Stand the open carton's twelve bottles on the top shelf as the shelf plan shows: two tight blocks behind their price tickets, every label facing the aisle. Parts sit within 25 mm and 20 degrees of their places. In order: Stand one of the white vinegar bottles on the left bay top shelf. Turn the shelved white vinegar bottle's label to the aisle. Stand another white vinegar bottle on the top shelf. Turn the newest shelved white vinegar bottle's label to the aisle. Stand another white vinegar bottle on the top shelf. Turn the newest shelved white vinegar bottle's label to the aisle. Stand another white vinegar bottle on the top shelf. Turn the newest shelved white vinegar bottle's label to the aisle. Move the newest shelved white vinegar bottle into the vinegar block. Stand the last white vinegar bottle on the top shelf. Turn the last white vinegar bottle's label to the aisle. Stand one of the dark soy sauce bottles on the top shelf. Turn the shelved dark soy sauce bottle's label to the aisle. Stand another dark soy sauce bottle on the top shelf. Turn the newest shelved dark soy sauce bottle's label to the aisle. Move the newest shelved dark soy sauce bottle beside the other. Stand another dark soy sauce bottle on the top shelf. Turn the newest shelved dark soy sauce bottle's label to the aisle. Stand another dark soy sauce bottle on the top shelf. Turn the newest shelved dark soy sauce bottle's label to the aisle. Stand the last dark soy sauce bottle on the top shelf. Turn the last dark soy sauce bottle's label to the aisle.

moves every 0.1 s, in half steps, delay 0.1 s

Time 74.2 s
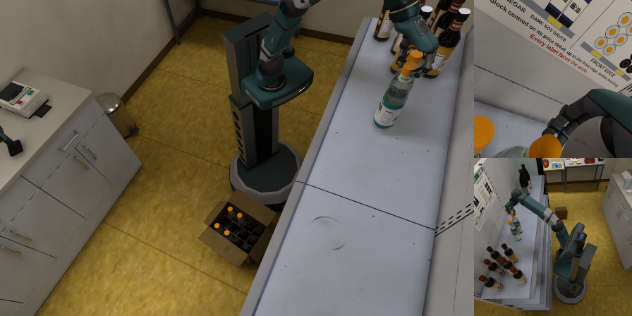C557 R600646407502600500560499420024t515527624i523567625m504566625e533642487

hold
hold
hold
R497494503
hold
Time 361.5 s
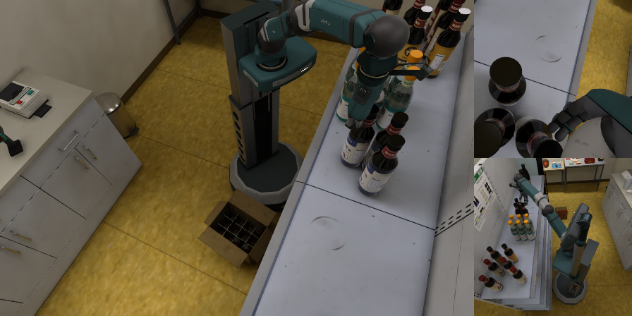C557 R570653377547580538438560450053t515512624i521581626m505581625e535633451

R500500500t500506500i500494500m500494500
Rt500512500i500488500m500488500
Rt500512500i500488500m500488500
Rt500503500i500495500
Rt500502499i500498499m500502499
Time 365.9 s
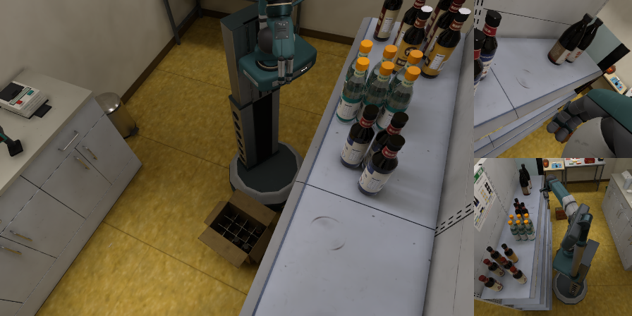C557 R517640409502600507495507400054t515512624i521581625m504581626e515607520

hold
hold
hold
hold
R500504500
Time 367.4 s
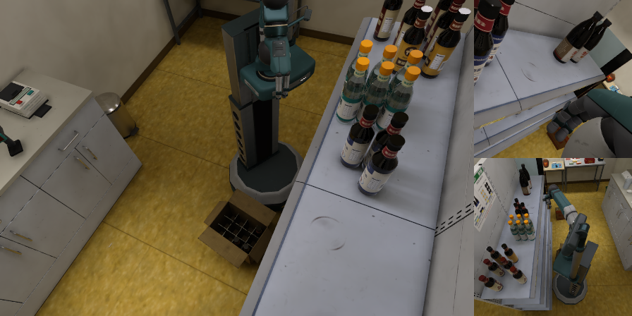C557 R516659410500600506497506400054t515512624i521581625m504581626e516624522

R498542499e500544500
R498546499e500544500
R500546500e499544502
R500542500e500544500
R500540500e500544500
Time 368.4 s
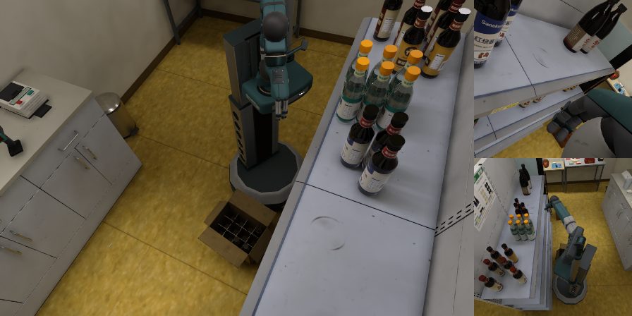C557 R516682410500600506497506400054t515512624i521581625m504581626e516647522

R498540499e500542500
R498540499e500542500
R500544500e499542502
R500544500e499542502
R500542500e500542500
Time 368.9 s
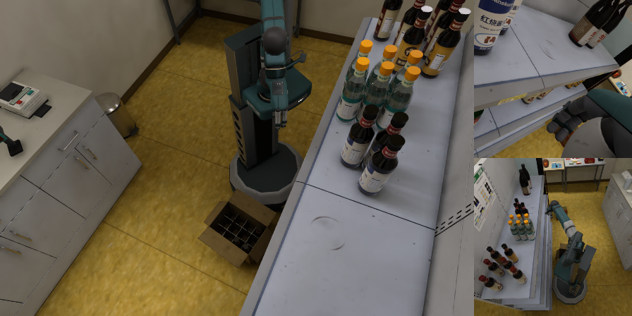C557 R516693410500600506497506400054t515512624i521581625m504581626e516658522

R500540500e500542500
R500540500e500542500
R500542500e500542500
R500540500e500542500
R500542500e500542500
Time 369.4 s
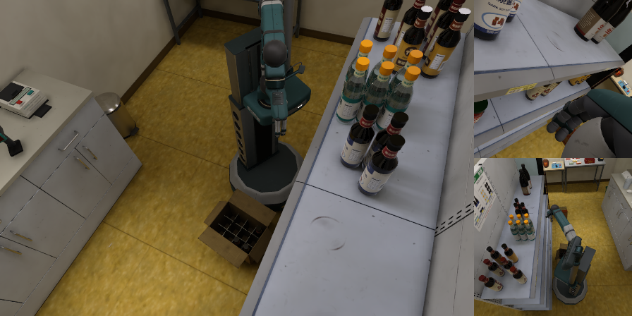C557 R516704410500600506497506400054t515512624i521581625m504581626e516669522

R498544499e500542500
R498540499e500542500
R500542500e500542500
R500542500e499542502
R500540500e499542502
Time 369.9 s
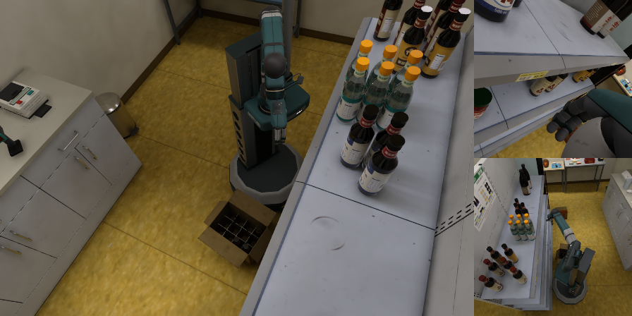C557 R516714409500600506497506400054t515512624i521581625m504581626e516678522

R500540500e500542500
R500542500e500542500
R500544500e500542500
R500540500e500542500
R500540500e500542500
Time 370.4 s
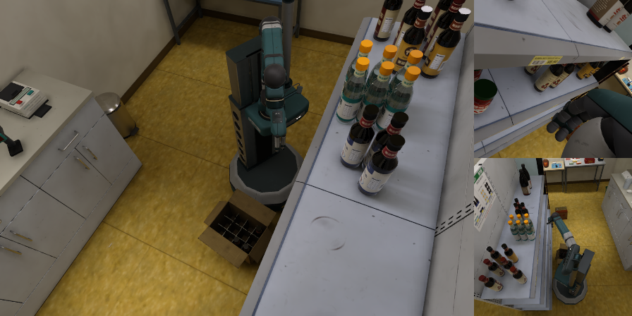C557 R516726409500600506497506400054t515512624i521581625m504581626e516691522

R500538500e500542500
R498534499e500542500
R498526499e501536498
R500520500e500526500
R500512500e500514500
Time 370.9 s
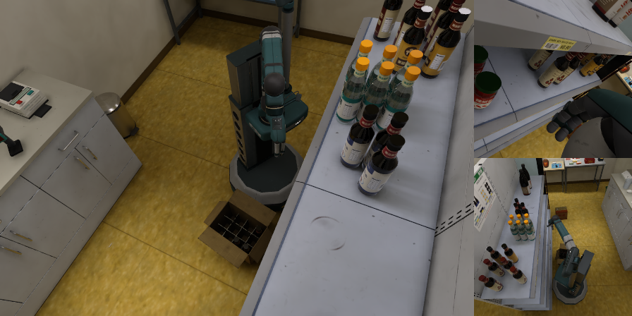C557 R516734409500600506497506400054t515512624i521581625m504581626e516701522

hold
hold
R500504500t500501500i500499500m500498500
R498522499500500500500t500505500i500495500m500495500
R494546498500502500500
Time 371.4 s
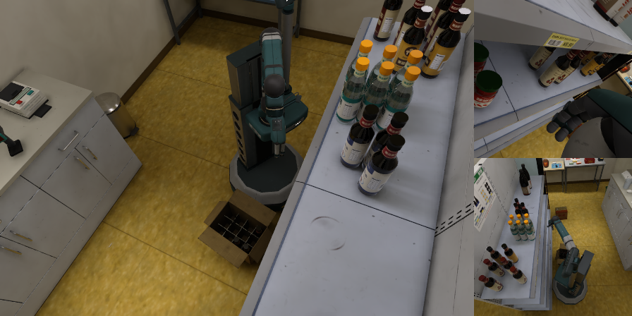C557 R516736409500600506497506400051t515514624i521580625m504579626e516702522

R489582496502502501500i500498500m500499500
R483612493502502501500t501513498i499492499m500496499
R481634494502504501500t500503500i500497500m500498500
R478644496504504501500t501509498i500493499m500495499
R478646496504504501500t500494501i500503501m500501500
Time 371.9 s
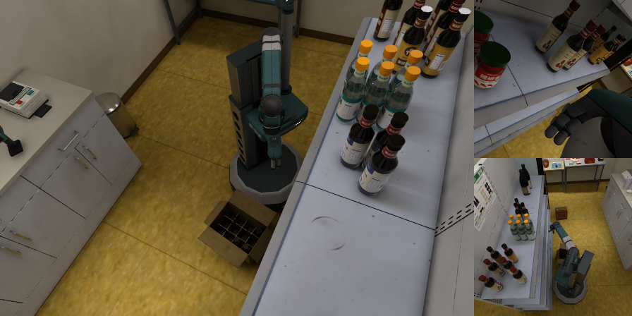C557 R512765408500600508494508400035t515523624i521572625m504574625e516702521

R479646494502504501500
R478646496502504501500
R476648495504504501500
R476648495504504501500
R476648495502504501500
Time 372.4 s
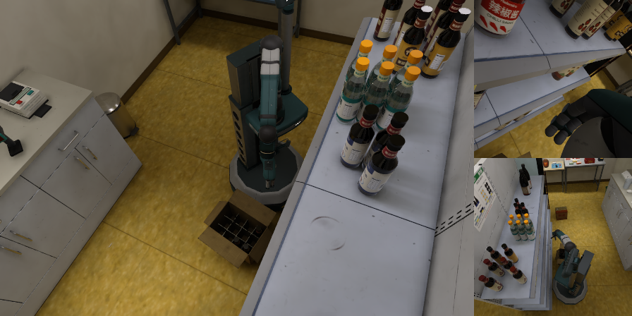C557 R507804407500599512491512401043t515518625i521575626m504576625e515701503

R476646495502504501500
R475646497502504501500
R477648497502504501500
R477648497502504501500
R476648495502504501500
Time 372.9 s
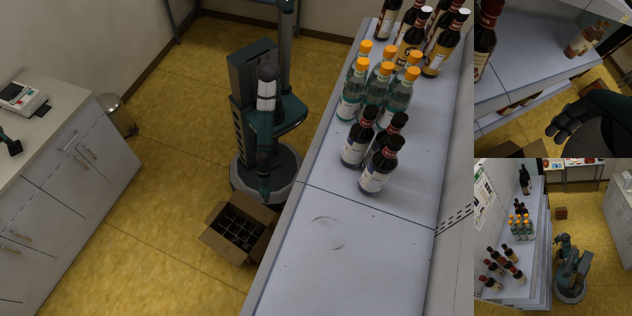C557 R501843406500599515487515402043t515518625i521575626m504576625e509710471

R476648495502504501500
R476648495502504501500
R475648497502504501500
R475648497502504501500
R475648497502504501500
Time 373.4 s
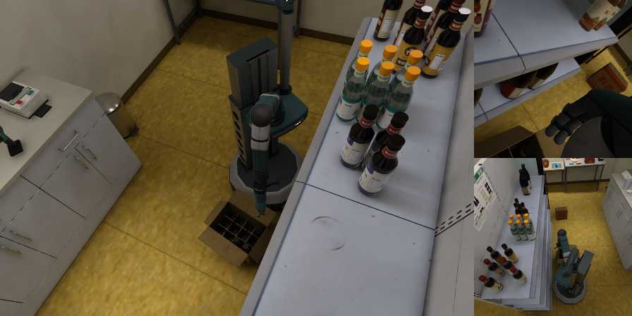C557 R496878406500598518484517403043t515518625i521575626m504576625e502731446

R475648497502504501500
R477648497502504501500
R477648497502504501500
R477646497502504501500
R479640498
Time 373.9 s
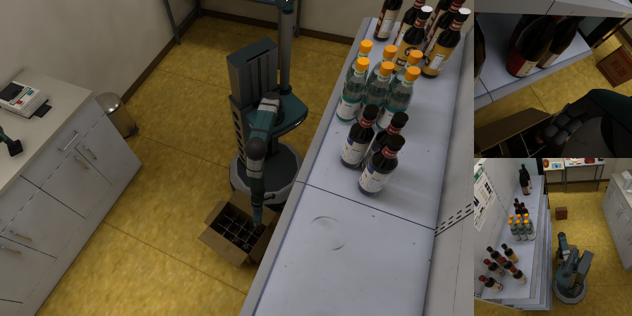C557 R489920406501598521480521404043t515518625i521575626m504576625e493775428

R486632499500502500500
R492620499
R494602498
R497576497
R499548497
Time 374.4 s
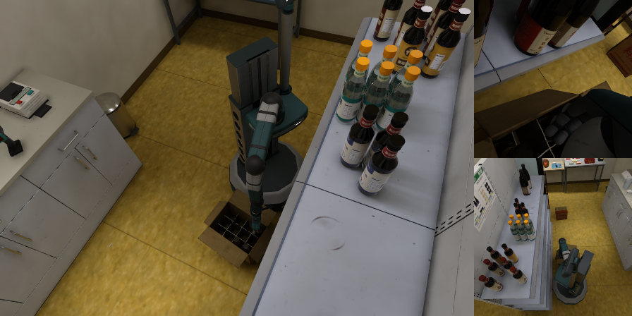C557 R487947406501598522479522405043t515518625i521575626m504576625e491800429

R500524500
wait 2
R500500500500500500500
R500502500
R498512499
R498522499
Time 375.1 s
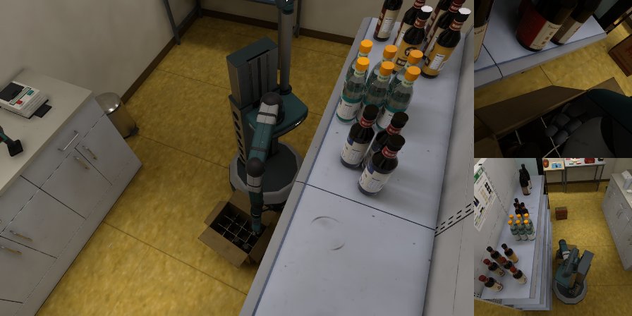C557 R487952405501598521479521405043t515518625i521575626m504576625e492807430

R499530502
R500530500
R500528500
R500524500
R500520500
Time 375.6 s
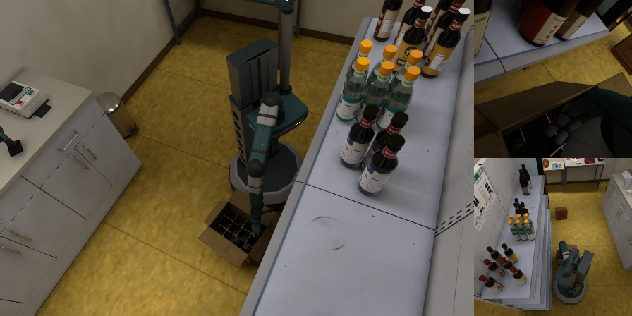C557 R487960406501598522479521405043t515518625i521575626m504576625e492815432

R500516500
R500508500
hold
R500500500
hold
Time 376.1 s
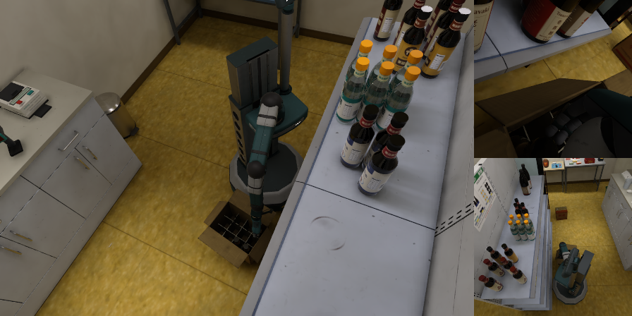C557 R487962405501598522479521405043t515518625i521575626m504576625e492817433

Rt500507500i500493500m500495501
Rt500513500i500486500m500488501
R500502500t500507500i500487500m500488500
Rt500498499i500495499m500493499
Rt500504499i500495499m500499499
Rt501519496i500490497m500497498
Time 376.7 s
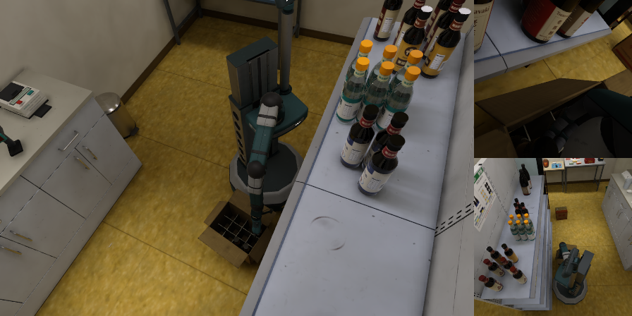C557 R487963405501598521479521405030t515520625i521566626m504564625e492818433

Rt503531491i499483494m500493497
Rt504537487i499477491m500491496
Ri499475490
R501500503
Rt505533488
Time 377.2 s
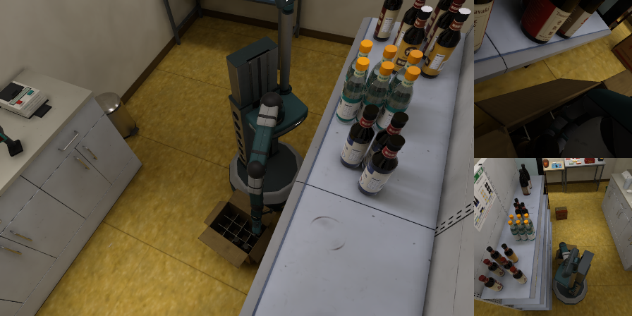C557 R487963406501598521479521404024t514525624i524566626m504561623e492818433

R503500503
hold
R501498503
R499496502
R500484500
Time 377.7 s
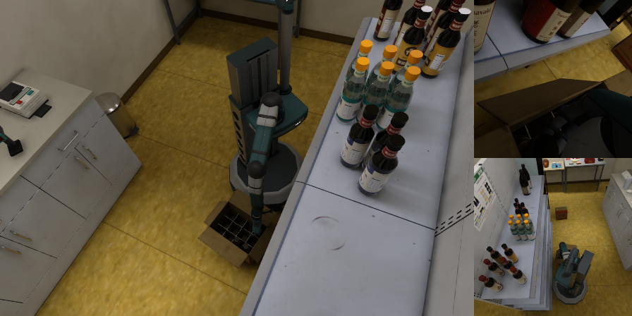C557 R488962406501598521479521404023t514525624i525566626m504560623e493817433

R500464500t507533488i495474490m501494498
R499434497
R499406497
R499388497t503529489i501474490m501495498
R501384498t500528490i502474491m501496498
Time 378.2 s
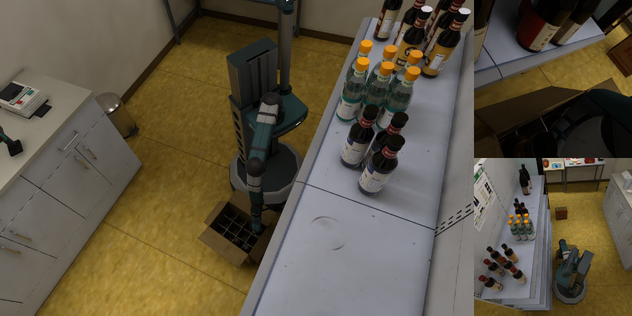C557 R487945406501598521479520404022t519526624i518568626m504559624e491799429

R501384498t499527490
R501382498t499527490
R500384500
R500384500
R500386500
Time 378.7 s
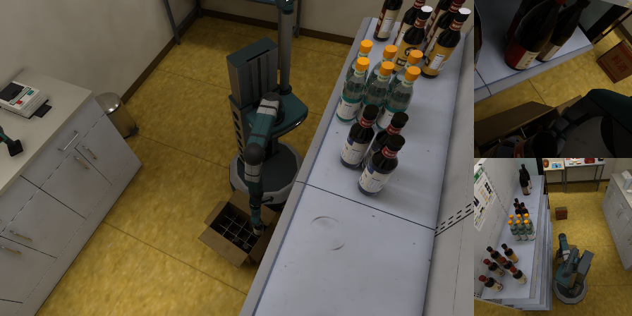C557 R487915406500598520479520404023t517526624i520568626m504560624e491770429

R503386499
R503384499
R501384496
R498380488
R496376479t500527490
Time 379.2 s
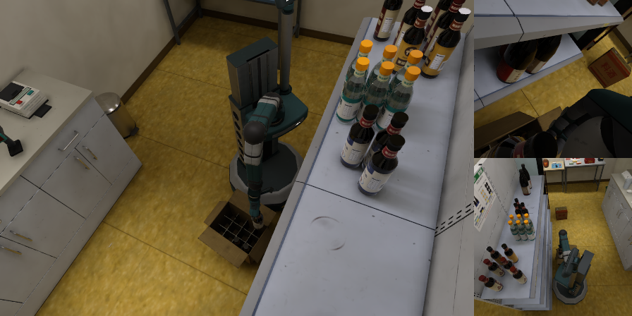C557 R487886405501598521479521404022t516527624i520568626m504560624e494742439

R493372469
R492376467
R492396471
R496424479
R498458488
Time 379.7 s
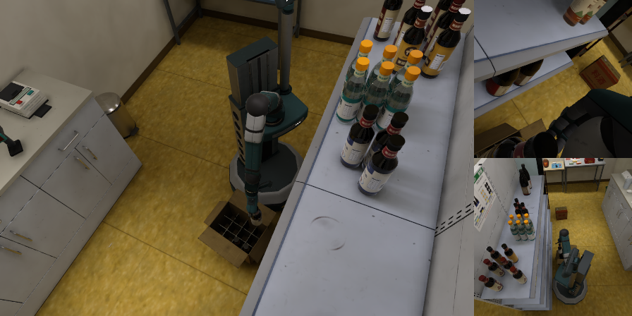C557 R485859399501598521479521404022t515527624i520568626m504561624e499723454

hold
hold
R501496498
hold
hold
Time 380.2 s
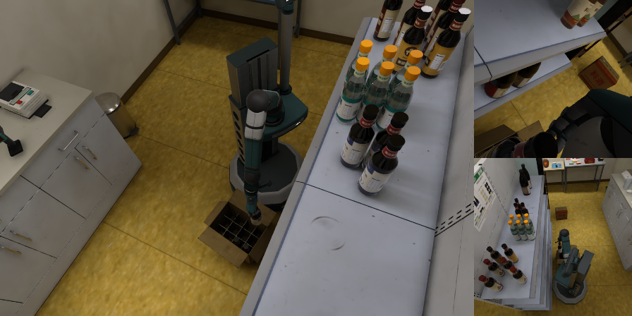C557 R485857398501598521479521405022t515527624i520568626m504561624e499722455

R502490501
R502484501e501486503
R500476500e500478500
R501468498e500470500
R500464500e501466503
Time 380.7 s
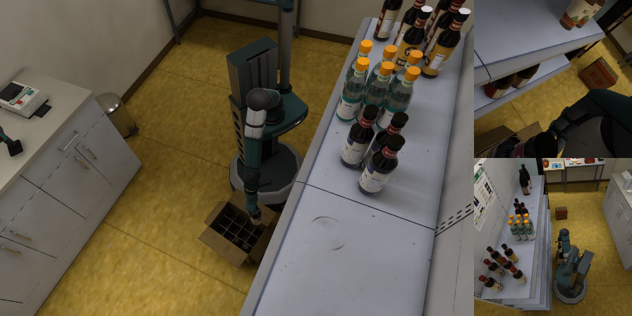C557 R485854398501598521479521405022t515527624i520568626m504561624e499718455

R502458501e501460503
R500452500e501456503
R501444498e501450507
R500442500e503448510
R502446501e503450508
